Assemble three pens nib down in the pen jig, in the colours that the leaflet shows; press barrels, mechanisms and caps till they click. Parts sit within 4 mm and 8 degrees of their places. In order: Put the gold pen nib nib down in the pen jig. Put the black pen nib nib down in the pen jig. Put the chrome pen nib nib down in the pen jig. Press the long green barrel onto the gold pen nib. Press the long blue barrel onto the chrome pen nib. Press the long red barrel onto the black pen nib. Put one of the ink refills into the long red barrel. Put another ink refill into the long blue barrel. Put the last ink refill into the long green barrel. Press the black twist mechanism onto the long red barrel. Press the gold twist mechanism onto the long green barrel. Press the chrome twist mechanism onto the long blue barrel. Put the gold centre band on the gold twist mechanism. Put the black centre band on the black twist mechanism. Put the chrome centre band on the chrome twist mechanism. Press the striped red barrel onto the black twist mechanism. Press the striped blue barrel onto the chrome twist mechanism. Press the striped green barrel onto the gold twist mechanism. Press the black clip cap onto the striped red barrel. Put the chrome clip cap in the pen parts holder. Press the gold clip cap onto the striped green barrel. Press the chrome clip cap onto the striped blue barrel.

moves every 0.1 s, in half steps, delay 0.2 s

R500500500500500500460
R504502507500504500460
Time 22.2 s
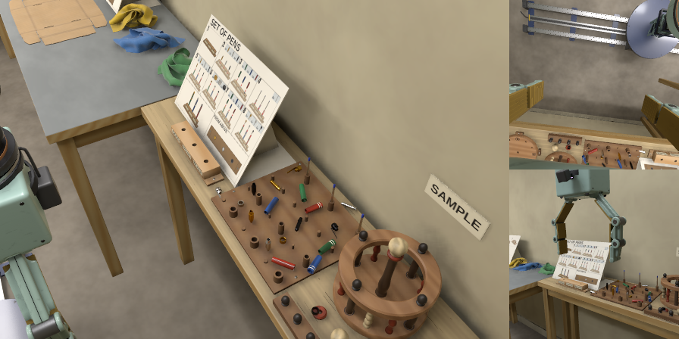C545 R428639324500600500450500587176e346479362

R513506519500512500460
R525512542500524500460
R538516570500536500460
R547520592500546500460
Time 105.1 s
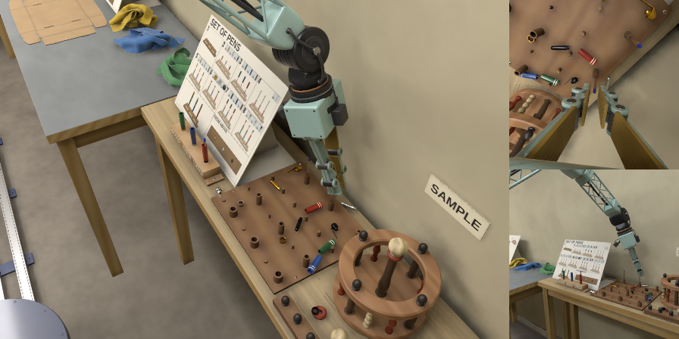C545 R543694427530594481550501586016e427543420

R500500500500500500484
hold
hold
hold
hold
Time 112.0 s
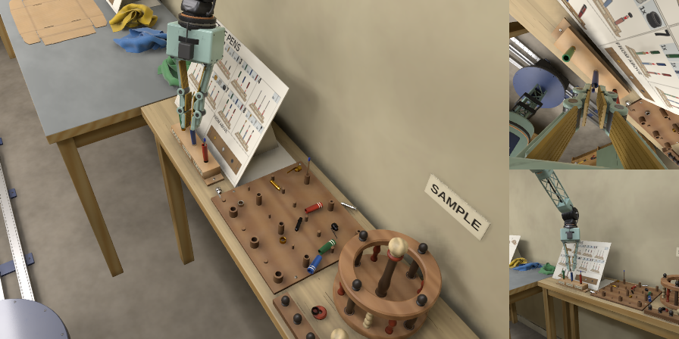C545 R454686478488594468594501467013e394523456

R538456443517442507500
R547466440516436505500
R554474442514436504500
R561484448513436502500
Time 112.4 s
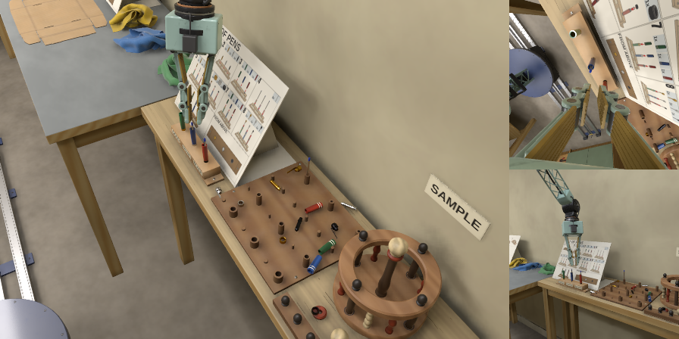C545 R460676469495597475600506503016e390513443

R568492450511436501500
R571494453509436497500
R573498459509438495500
R571502461509438495500
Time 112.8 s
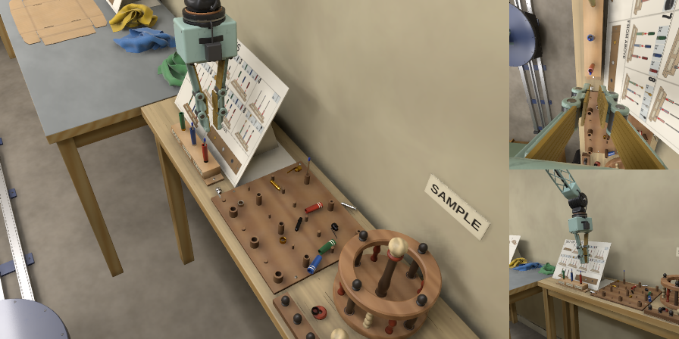C545 R474673457502599484587506549016e393510432

R572502463506440494500
R571506468506442492500
R573510473505442490500
R574514475504442488500
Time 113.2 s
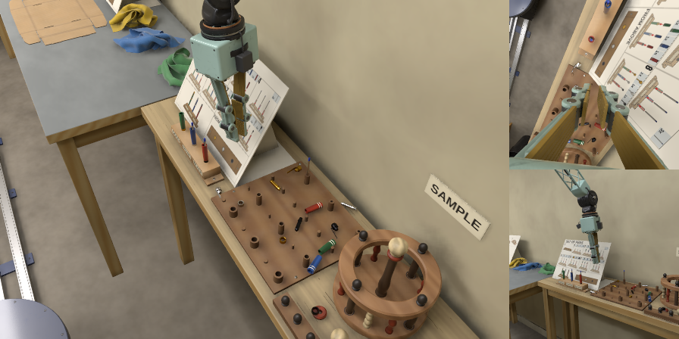C545 R489673449510599493557500582016e398512424

R572516482502444487500
R571516487501444485500
R571518493501444485500
R571524498501446485500
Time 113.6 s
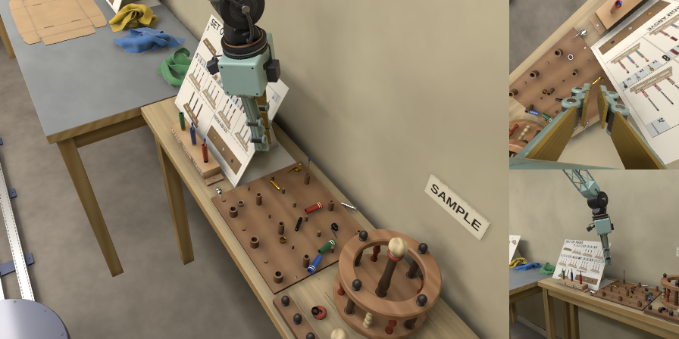C545 R504676444517599501517496598016e405516418

R573524505501446483500
R568526515498446482500
R565528525498448482500
R550526530499460484500
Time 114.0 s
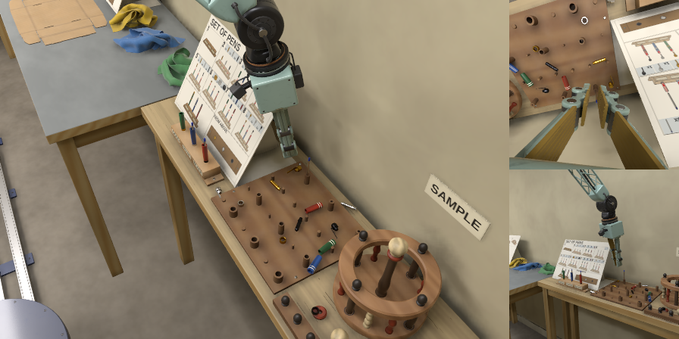C545 R519680444524597509476496597016e413523415

R533518525500474487500
R516508518501486491500
hold
R499502504
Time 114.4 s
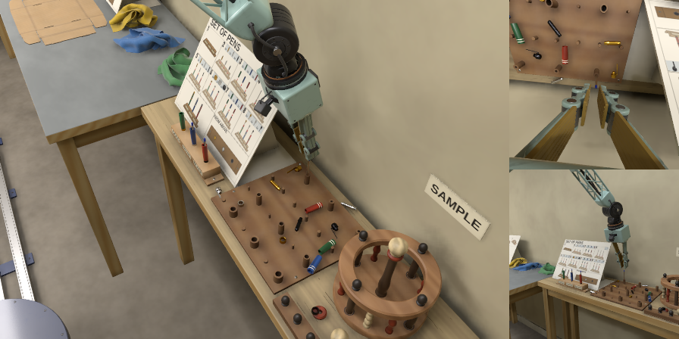C545 R529685448528595515451501587016e417529416

R499500503501500497500
hold
hold
R503510501
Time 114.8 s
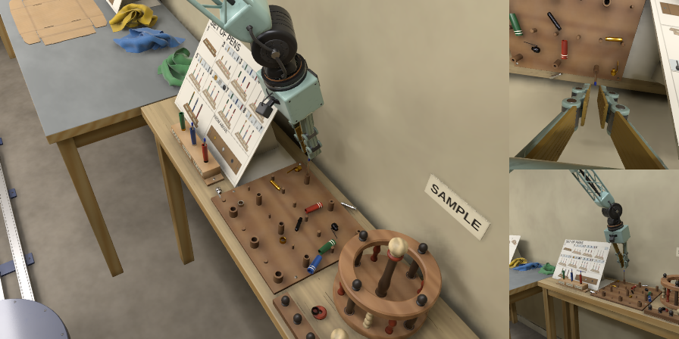C545 R529685449530594515450502587016e417528416

R505524503498500501500
R506534504
R504534505
R503528503500500500500
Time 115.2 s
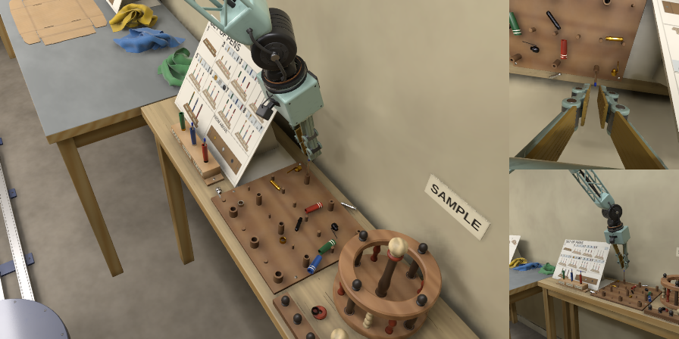C545 R530688450530594515450502587016e419531417

R504520501
R502508499
R500502500
hold
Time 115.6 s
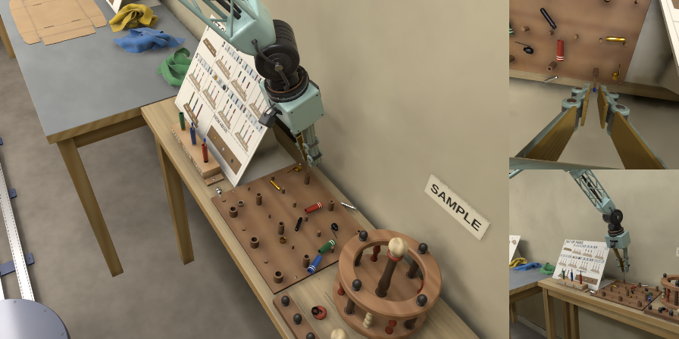C545 R531694450529594515450502587016e421534417

R500502500500500500484
hold
R500500500
hold
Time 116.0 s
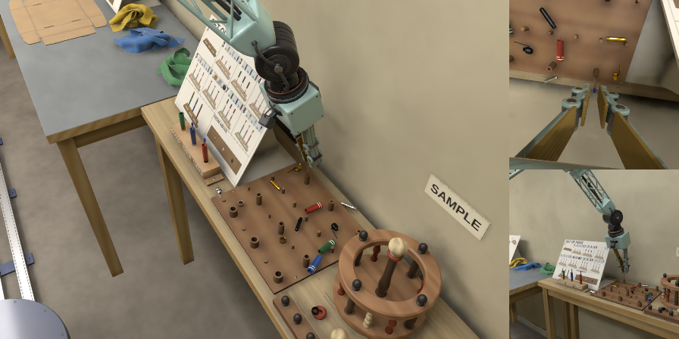C545 R531694450529594515450502587012e421534417

hold
hold
R500496500
R500490500
R500482500
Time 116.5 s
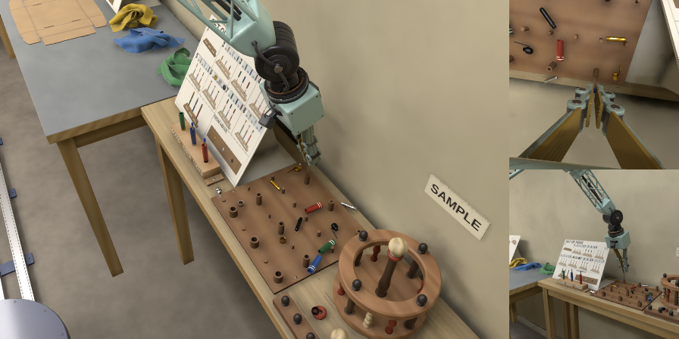C545 R531693450529594515450502587004e421534417

R500474500
R500468500
R500464500
R501456502
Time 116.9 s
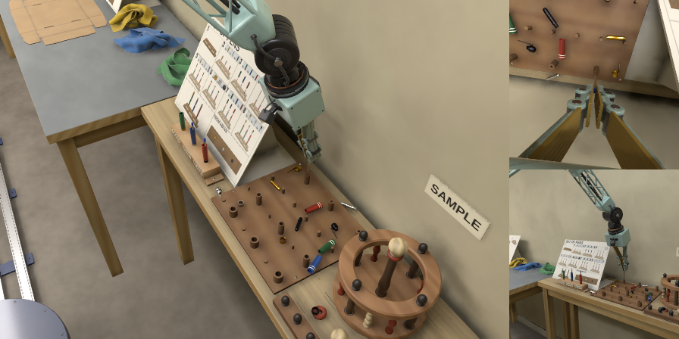C545 R531688450530594515450502587004e419531417

R498448501
R487438494499494503500
R470432487497486503500
R438434485497472505500
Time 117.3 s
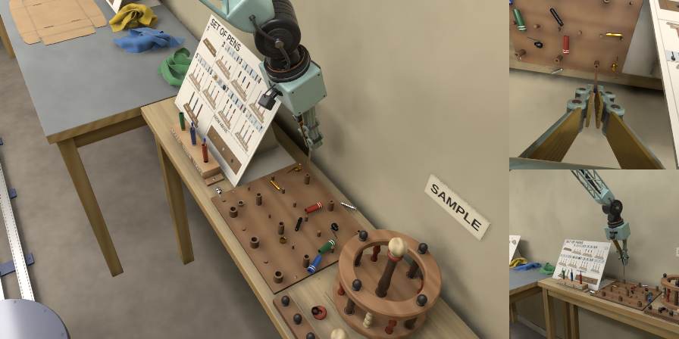C545 R530678450529594515449502586004e414525416

R408438490496458508500
R391450509494450508500
R386462530495448510500
R385474549496448512500
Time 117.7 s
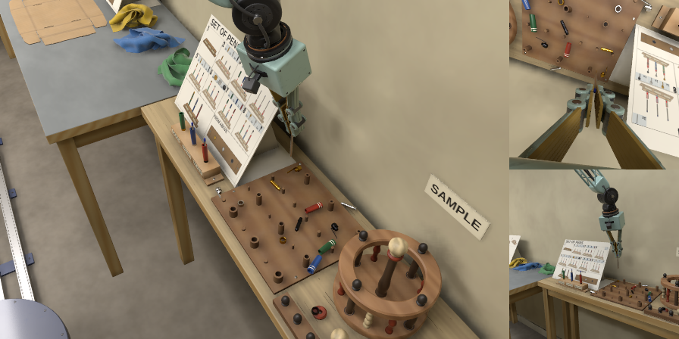C545 R513664448524595519428504569004e402512412

R389480560497450511500
R392490568501450510500
R393496571503450508500
R396500575504452507500
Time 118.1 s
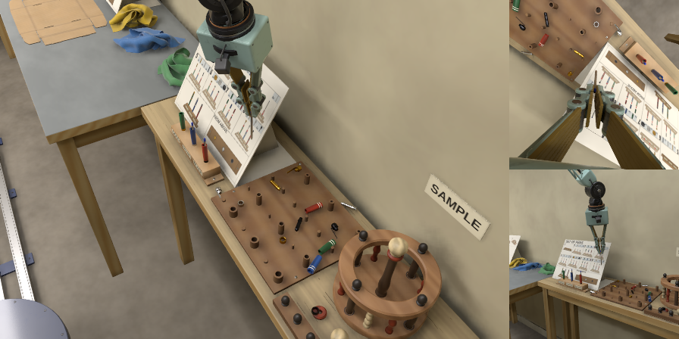C545 R489660460512597523408503539004e391503415

R397504578504452507500
R400512580506452506500
R403516581506454506500
R404522580508454506500
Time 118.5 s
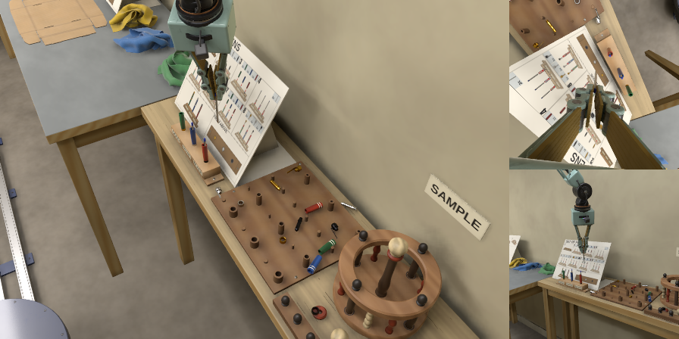C545 R468661476502596527400501505004e384500422

R410530578510454505500
R423534566512460504500
R441534549509470503500
R465528528507482502500
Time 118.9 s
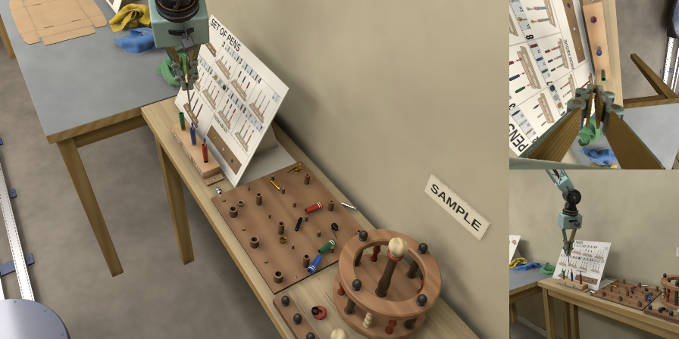C545 R449666492492595530404500474004e382501430

R489522510
R500510500
hold
hold
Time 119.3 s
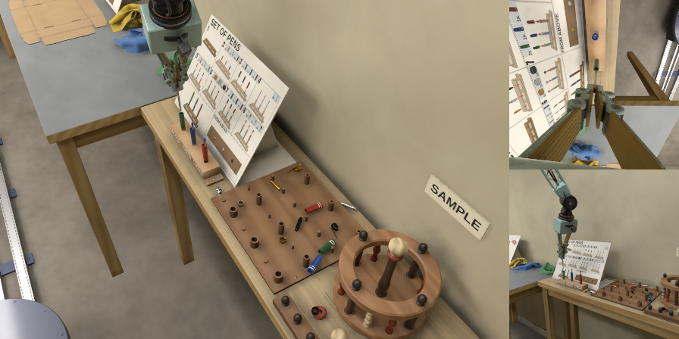C545 R445671496489594532406500466004e384503433

R500510500
R500522500
R502534499
R499540498
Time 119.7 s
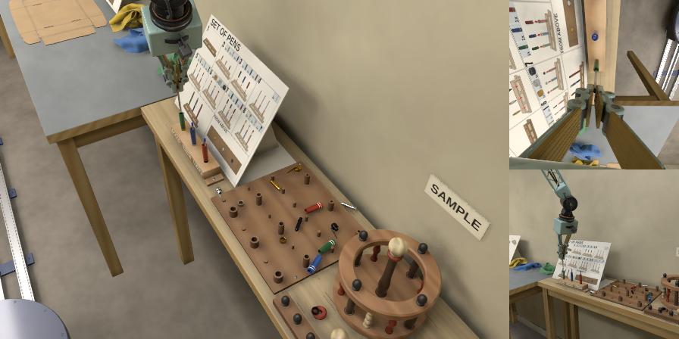C545 R445673496489594532406500466004e385504433

R500546500
R500544500
R499536498
R497526499
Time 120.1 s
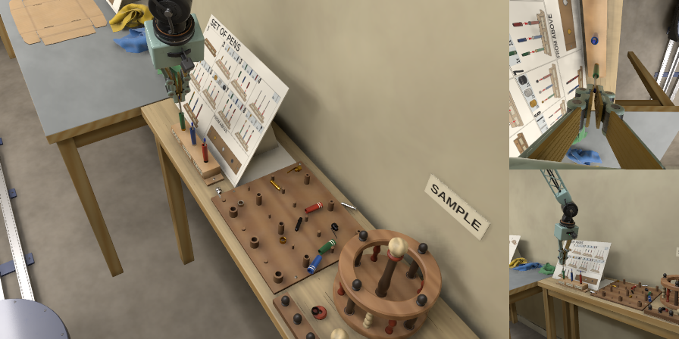C545 R445682496488594532406500466004e390509436

R500514500
R501508502500500500500
hold
hold
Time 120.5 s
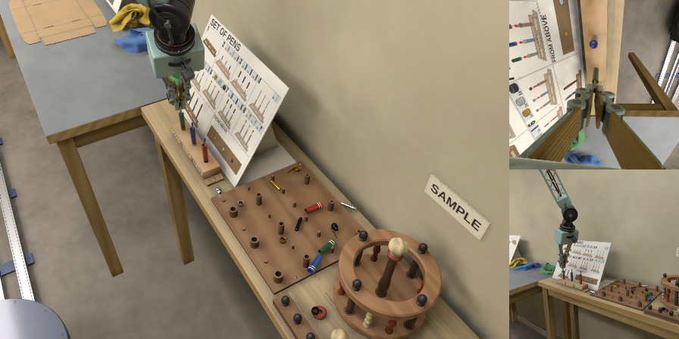C545 R445686496488594532406500466004e392511437

hold
R499506498
R499512498
R500514500
R500510500500500500510
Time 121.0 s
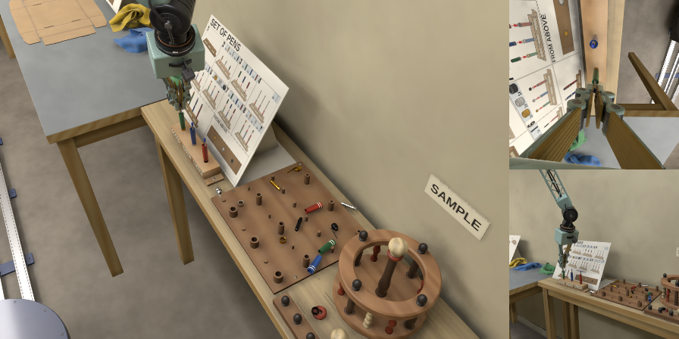C545 R444687496488594532406500466004e393512437

R500506500500500500507
hold
hold
hold
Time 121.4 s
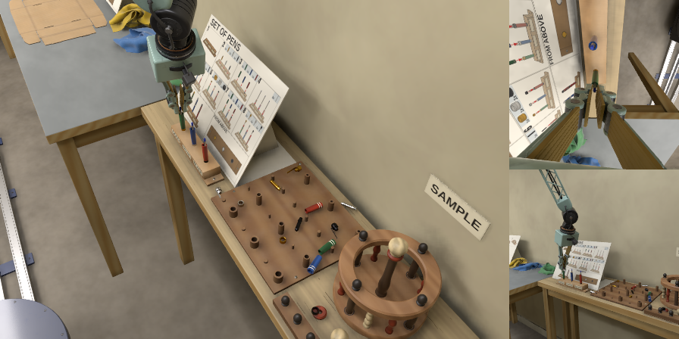C545 R444689496488594532406500466016e394513437

hold
hold
hold
hold
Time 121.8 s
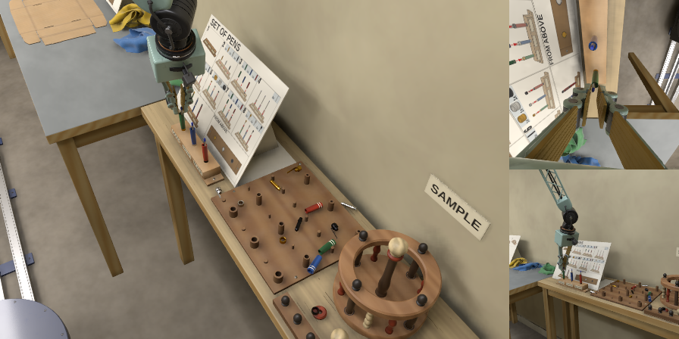C545 R444689496488594532406500466013e394513437

R501492497
R504482494500502500500
R518466477494508502500
R534458457488516502500
R560464432480526504500
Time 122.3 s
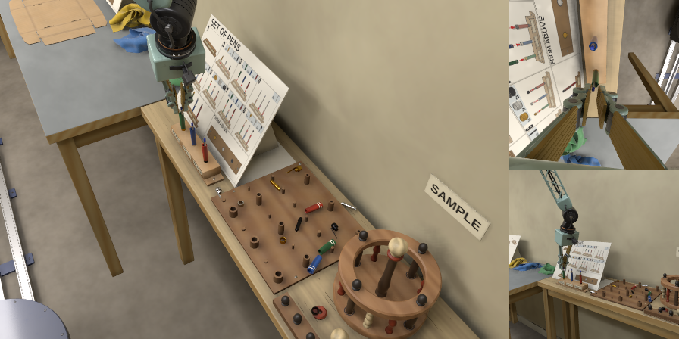C545 R445686495489594532406500467013e392511436

R578478413474534504500
R592492402472536503500
R592498402471536501503
R594504401472536499500
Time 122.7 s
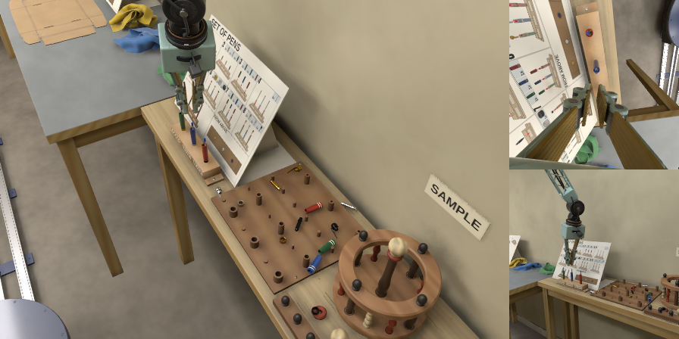C545 R459679479491597521401493487013e394510429

R594514403472534497500
R592518402473532496500
R592520404475530494500
R592524402479526492500
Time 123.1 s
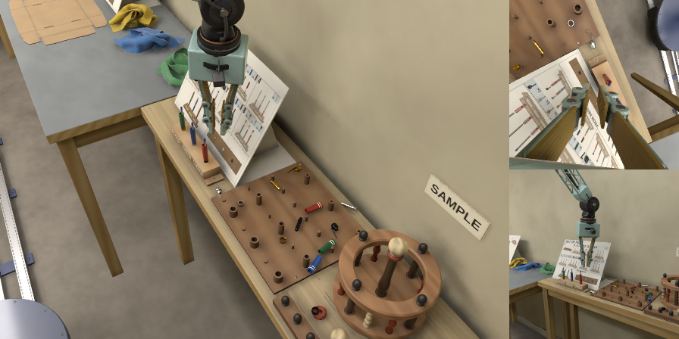C545 R478680458493600506401492514016e404517424

R591528405480522492500
R591536406485516492500
R589542407
R587548408494502496500
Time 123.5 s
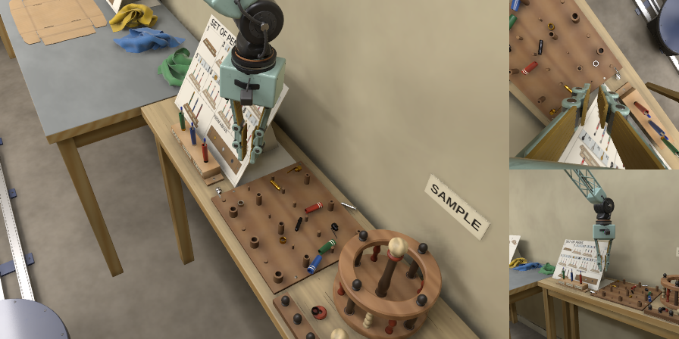C545 R497685438495600495405497532016e415527418

R583552413
R571556428
R556552441
R536540463
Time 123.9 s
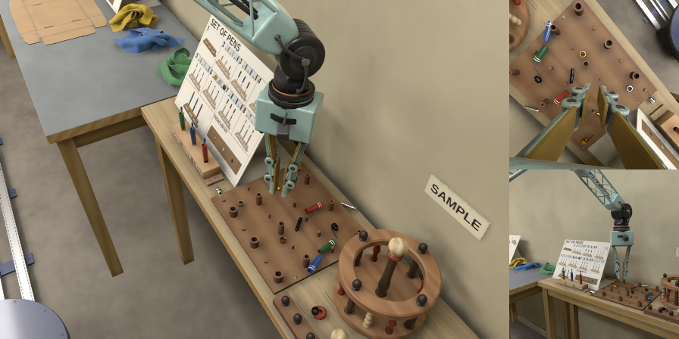C545 R515695420494600492406497535016e428541409

R520528479
R509514491
hold
hold
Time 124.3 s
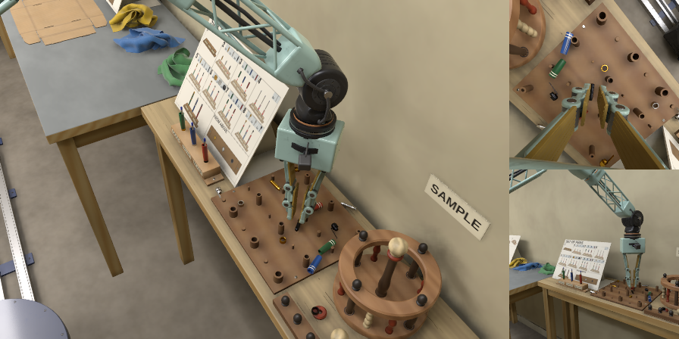C545 R522702412495600492406498534016e432547406

hold
R500516500
R500530500
R500538500
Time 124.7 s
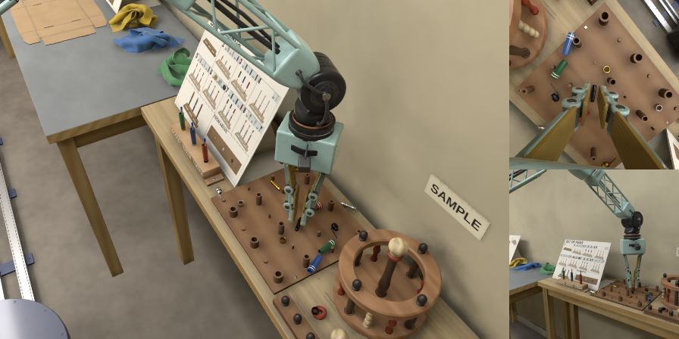C545 R522703412497600492406500534016e432547406

R499532498
R499520498
R499514498
hold
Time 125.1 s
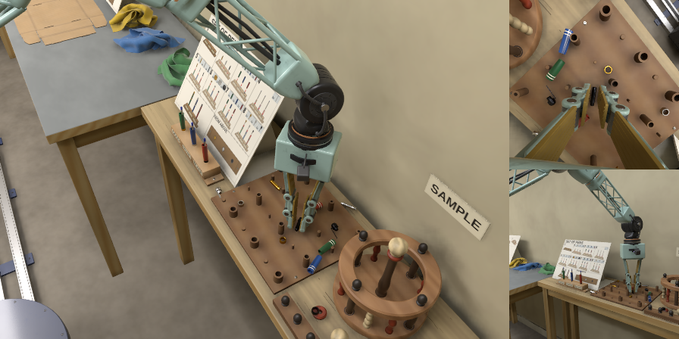C545 R521710412496600491406500534016e434551407

hold
R500500500500500500497
R500500500500500500484
hold
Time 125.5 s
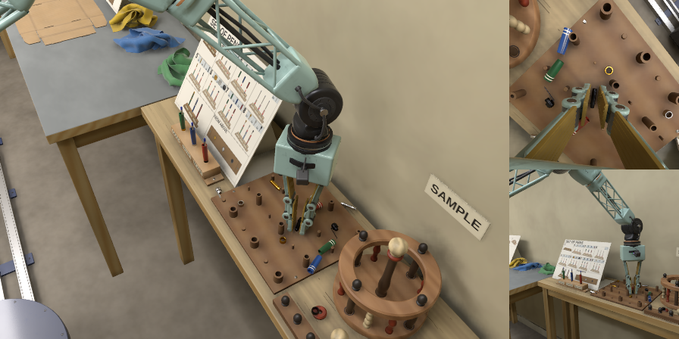C545 R521711412497600491406500534016e435551407

hold
hold
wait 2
R500492500
R500482500
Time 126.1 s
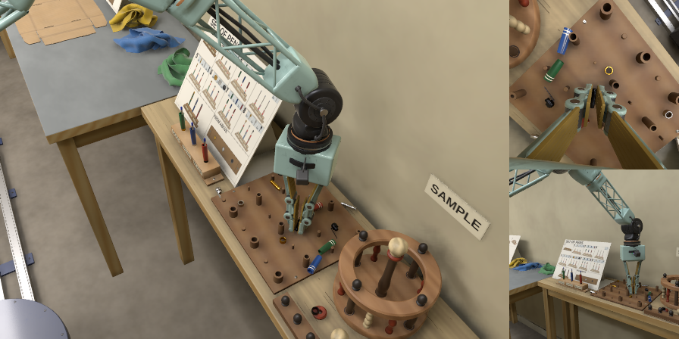C545 R521711412497600491406500534008e435551407

R500462500
R497446503499498498500
R485430511496486489500
R473424521493474479500
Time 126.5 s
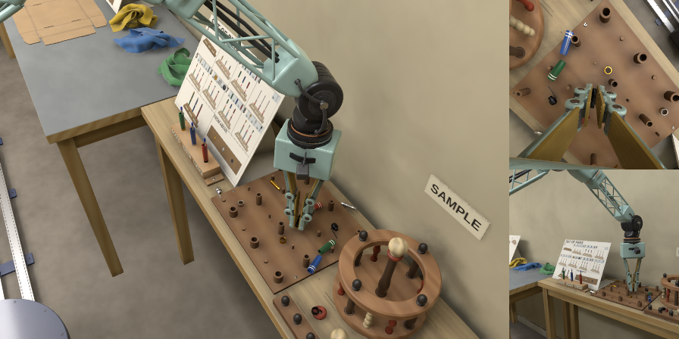C545 R521704412498600491406501534008e432546406

R461424530490464470500
R456432533485460467500
R455446536484464470500
R462462532486472477500
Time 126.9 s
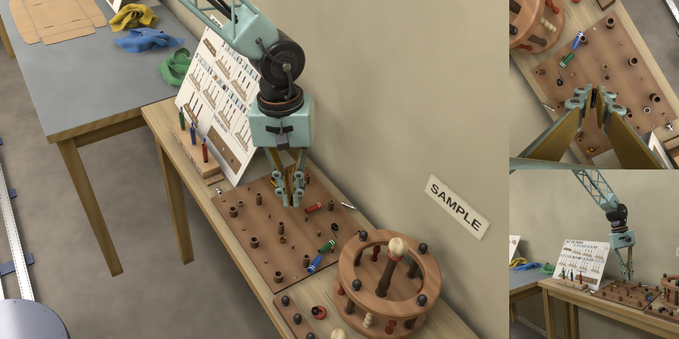C545 R514689417521597487403522509008e414524411

R470476525488478483500
R475482521489482487500
R477484520490484489500
R479486520490486489500
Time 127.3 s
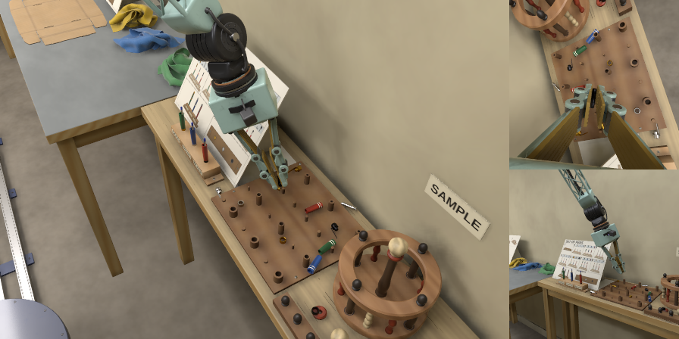C545 R507682423538591484408537489008e403514417

R480488515490486489500
R480488515490486489500
R480492517490486489500
R478492518490486489500
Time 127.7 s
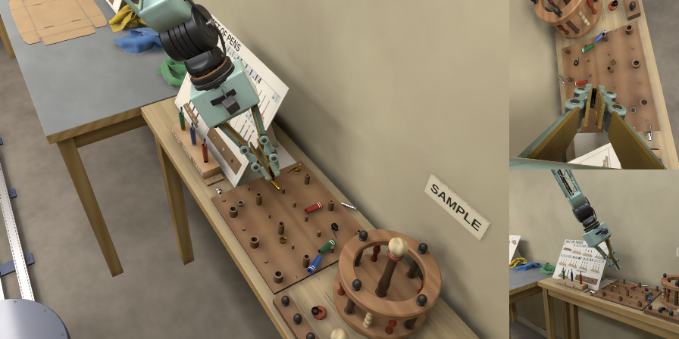C545 R503680427548586483413544476008e398510421

R475488519487486485500
R472488522486484484500
R467490528481480481500
R459488535475476477500
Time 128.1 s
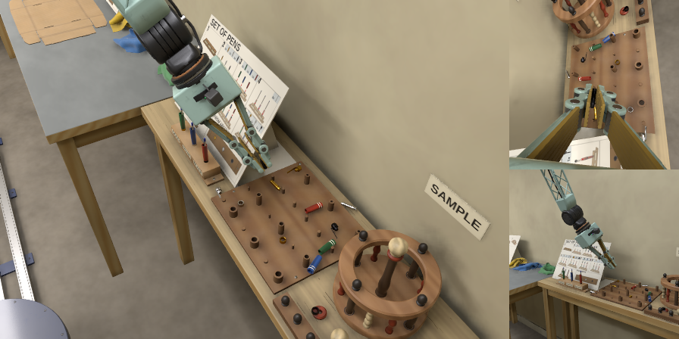C545 R497677431558579481421549463008e393508426

R451488544470474472500
R444490548461474466500
R441494551458472463500
R437496552454474463500
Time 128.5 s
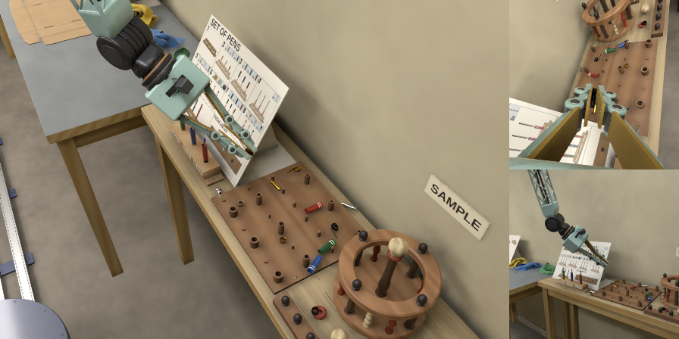C545 R487675440575563480440552439008e390510438

R437498551451478461500
R442504549451482461500
R447508543454486463500
R451508537454490463500
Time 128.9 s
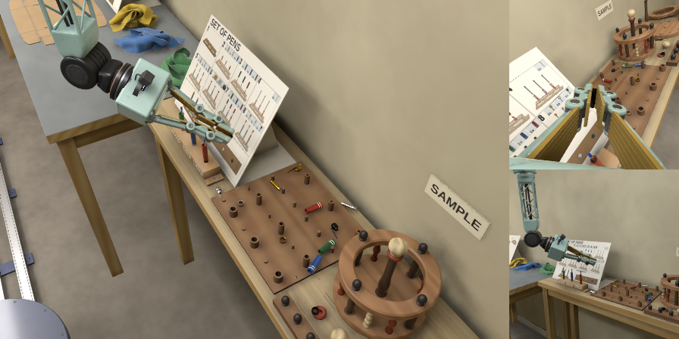C545 R474674451591536480466540415008e392526463

R454514534456494464500
R456516533458496463500
R459520530459496465500
R465522527459498465500
